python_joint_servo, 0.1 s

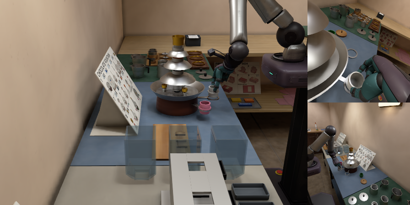R joints 21 45 49 134 94 -72 10, 379 -6 107, 26 0 -96, -2 -100 0, 25, tips 15 19 124, 16 72 125, 6 45 63, -10 43 56, -22 42 51. Torso joints 689. Base. Camera 685 1435 642, -2 -92 -39, -100 2 -1
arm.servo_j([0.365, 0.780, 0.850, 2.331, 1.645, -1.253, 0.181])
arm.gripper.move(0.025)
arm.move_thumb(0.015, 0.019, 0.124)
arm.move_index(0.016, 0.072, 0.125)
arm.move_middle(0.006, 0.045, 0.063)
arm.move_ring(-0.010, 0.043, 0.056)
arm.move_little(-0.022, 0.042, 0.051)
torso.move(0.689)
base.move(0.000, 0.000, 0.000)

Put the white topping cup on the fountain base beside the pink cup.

arm.servo_j([0.368, 0.781, 0.846, 2.335, 1.638, -1.250, 0.184])
arm.gripper.move(0.009)
arm.move_thumb(0.017, 0.037, 0.120)
arm.move_index(0.017, 0.055, 0.121)
arm.move_ring(-0.011, 0.044, 0.055)
